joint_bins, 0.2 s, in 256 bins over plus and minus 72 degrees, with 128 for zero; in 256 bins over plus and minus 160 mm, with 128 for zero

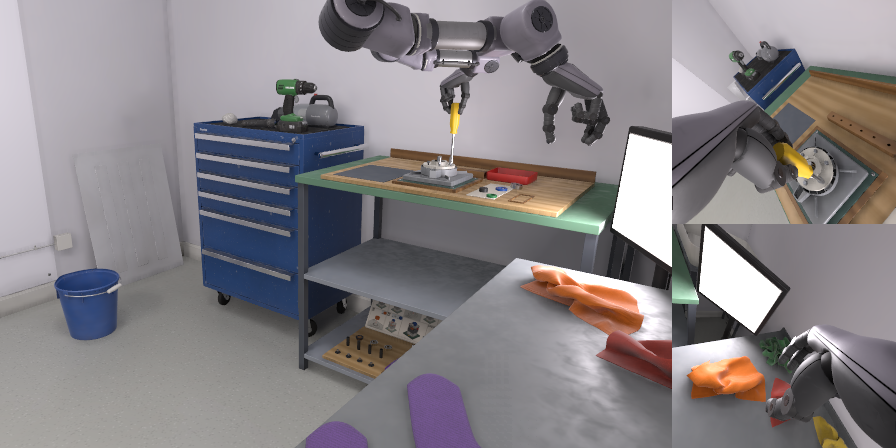R joints -21 28 114 11 -56 26, 381 -400 1120, 0 0 -100, 98 -18 0, 53, tips 15 13 124, 24 81 125, 5 81 126, -11 40 66, -27 38 59. L joints 19 1 70 -34 -105 116, 456 386 1107, 3 3 -100, 50 -87 -1, 21, tips 14 -25 124, 22 -61 126, 5 -62 125, -12 -43 55, -28 -40 51. Torso joints 795. Base. Camera -215 -1330 1243, 15 95 -29, 99 -15 1

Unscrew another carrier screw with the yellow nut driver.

128 128 128 128 128 128 141 128 128 128 128 128 128 128 128 128 128 128 128 128 128 128 127 128 131 127 128 126 16 128 128 128 128 128 128 128 128 128 128 128 128 128 128 128 128 128 128 128
